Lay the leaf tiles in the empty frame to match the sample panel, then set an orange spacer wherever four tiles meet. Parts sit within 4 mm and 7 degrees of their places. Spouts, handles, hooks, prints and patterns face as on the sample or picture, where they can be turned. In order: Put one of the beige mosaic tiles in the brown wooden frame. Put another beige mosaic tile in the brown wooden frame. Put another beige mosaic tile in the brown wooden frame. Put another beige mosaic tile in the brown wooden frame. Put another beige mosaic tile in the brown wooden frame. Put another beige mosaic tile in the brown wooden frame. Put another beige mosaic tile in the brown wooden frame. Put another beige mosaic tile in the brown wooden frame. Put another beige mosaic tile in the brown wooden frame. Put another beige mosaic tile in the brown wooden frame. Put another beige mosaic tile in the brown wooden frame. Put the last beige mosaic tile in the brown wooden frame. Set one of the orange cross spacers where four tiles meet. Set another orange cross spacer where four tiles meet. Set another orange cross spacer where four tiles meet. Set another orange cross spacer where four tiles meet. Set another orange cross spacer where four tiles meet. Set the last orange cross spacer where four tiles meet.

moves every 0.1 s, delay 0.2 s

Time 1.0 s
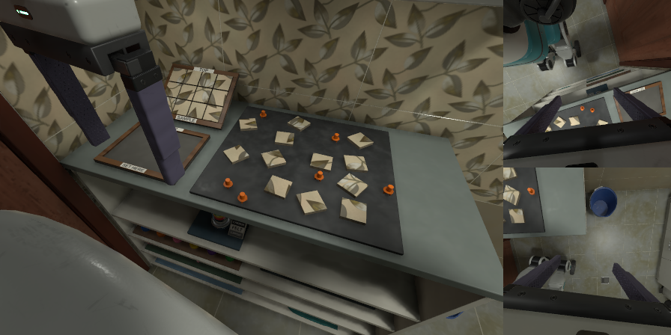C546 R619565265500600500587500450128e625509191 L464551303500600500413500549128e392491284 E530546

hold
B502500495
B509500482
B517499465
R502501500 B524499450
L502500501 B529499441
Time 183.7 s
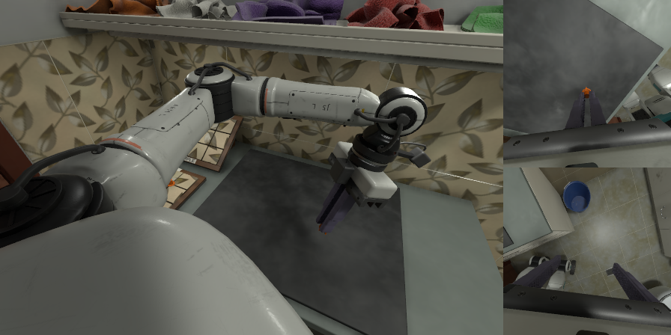C538 R622567209500600500556500417128e595513139 L538601329477597497513500401012e481538352 E556538

L450500518500506501500
L451500518500505501500
L451500518500505501500
L450500518500506501500
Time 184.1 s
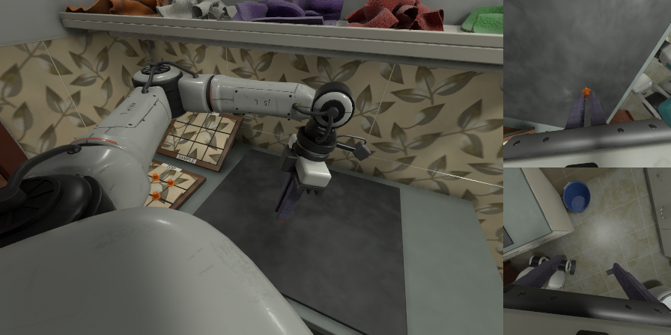C538 R622568209500600500556500417128e595513139 L515602337477597499503500400012e458538353 E556538

L450500518500506501500
L451500518500505501500
L451500519501505501500
L450500518500506501500
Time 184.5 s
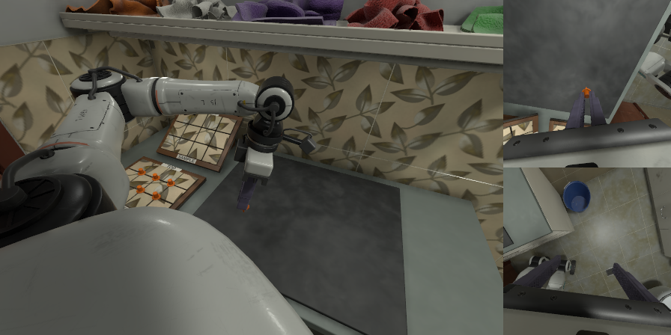C538 R622568208500600500556500417128e595513139 L493602345476597501495500400012e434539347 E556538

L450499518500506501500
L451499518500506500500e463505467
L451500518500506500500e467503466
Re500498500 L451501518500506501500e470492466
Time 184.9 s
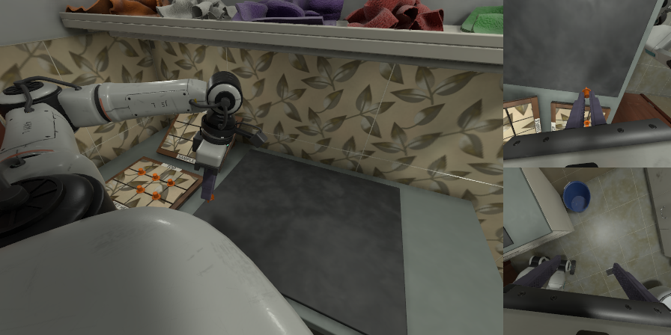C538 R622568208500600500556500417128e595513139 L471602353476597503486500401012e414540335 E556538

L451500518501506501500e474486466
L451499519501506501500
L451499519500506500500
L450500518500505500500
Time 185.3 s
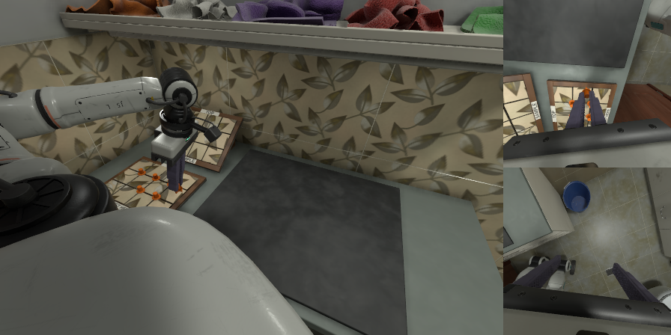C538 R622568208500600500556500417128e595512139 L449602361477597505477500403012e400538319 E556538

L451501518501505501500e488500476
L452503518501506501500e491501480
L454508518500506501500e493501484
L457513515500505500500
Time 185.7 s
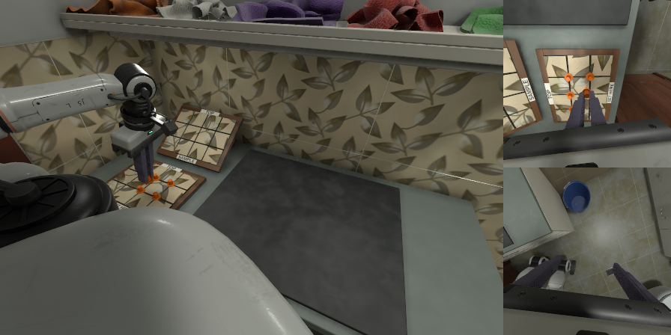C538 R622568208500600500556500417128e595513139 L426602369477597507469500405012e393537307 E556538

L469515511501504500500
L481514507
L492508504500501501500
L499502501
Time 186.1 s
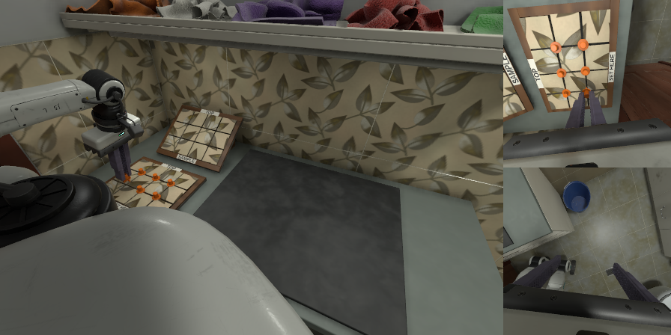C538 R622568208500600500556500417128e595512139 L408607376478597509462500407012e391537301 E556538

hold
hold
L502500499
L503501498
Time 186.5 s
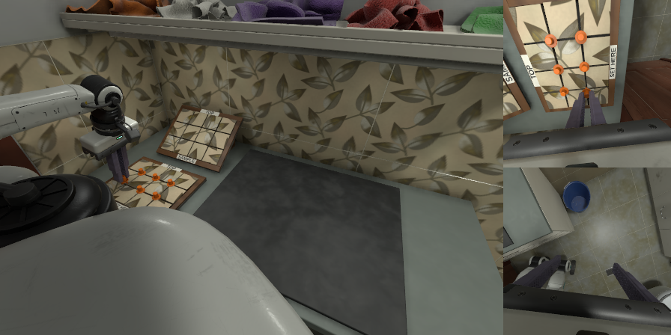C538 R622568209500600500556500417128e595512139 L406609376478597509461500408012e391537302 E556538

L502503499
L501504500
L500504500
L499503501
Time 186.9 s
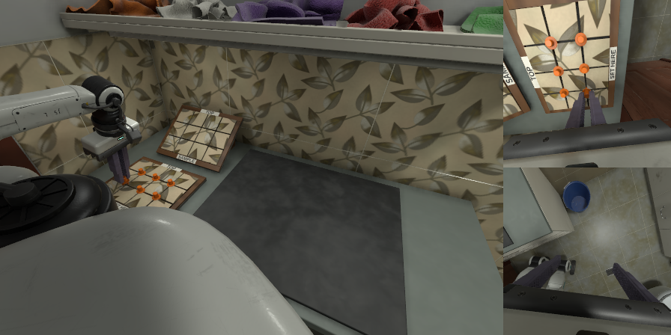C538 R622568209500600500556500417128e595512139 L407610376477597509461500408012e391537302 E556538

hold
L499501501
L500502500
hold
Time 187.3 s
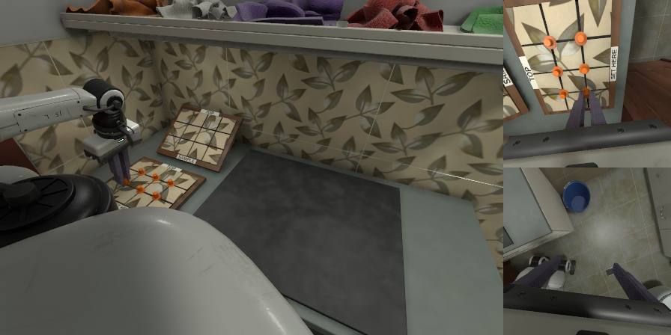C538 R622568209500600500556500417128e595512139 L407611376478597509461500408012e391537302 E556538

L501502500
L500503500
hold
hold
